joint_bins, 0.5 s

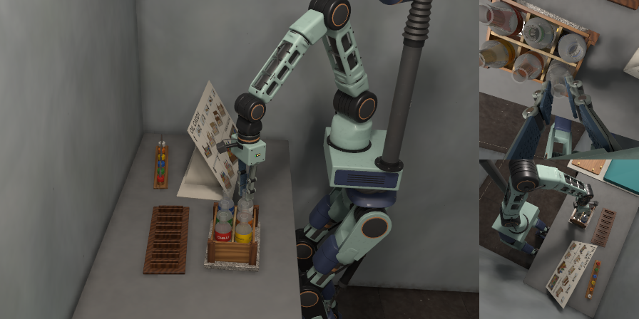R joints -38 22 1 114 -1 44 3, 364 272 166, 0 0 -100, 60 -80 0, 22. Torso joints 379. Base. Camera 347 1666 1110, 3 -86 -51, -100 -5 4

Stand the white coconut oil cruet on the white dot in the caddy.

128 131 128 129 128 124 128 84 128 128 128 128
